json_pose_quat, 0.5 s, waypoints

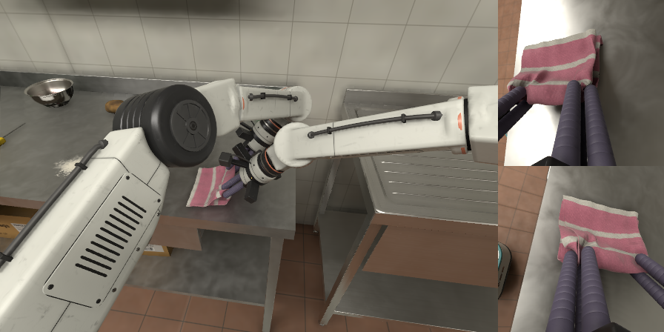R 598 132 926, 12 65 -75, 44 64 63, 9. L 694 138 925, -22 62 -75, 97 18 -14, 9. Camera 141 11 1417, 75 11 -65, 14 -99 0
{"right": {"position": [0.598, 0.132, 0.926], "rotation": [0.024, -0.234, -0.906, -0.352], "gripper": 0.009}, "left": {"position": [0.694, 0.138, 0.925], "rotation": [0.307, -0.616, -0.705, -0.172], "gripper": 0.009}}

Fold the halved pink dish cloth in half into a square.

{"right": {"position": [0.599, 0.115, 0.913], "rotation": [0.023, -0.234, -0.906, -0.351], "gripper": 0.005}, "left": {"position": [0.695, 0.122, 0.913], "rotation": [0.305, -0.615, -0.706, -0.174], "gripper": 0.005}}
